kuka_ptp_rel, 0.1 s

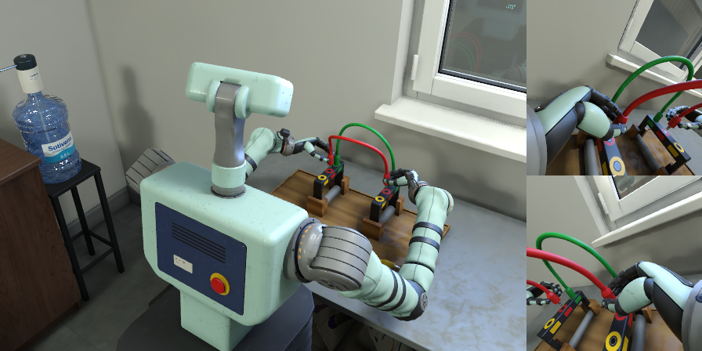R joints 39 21 -4 82 88 -60 47, 623 -99 176, 1 94 -35, 100 -2 0, 13, tips 12 28 104, 18 53 105, 3 54 106. L joints 40 15 3 80 87 -68 45, 625 97 176, -1 -94 -35, -100 1 0, 13, tips 12 -26 104, 18 -51 105, 4 -53 105. Torso joints 226. Base. Camera -595 -571 1092, 65 49 -58, 58 -81 -3

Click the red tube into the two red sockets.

R: GRIP(0.0)
L: GRIP(0.0)
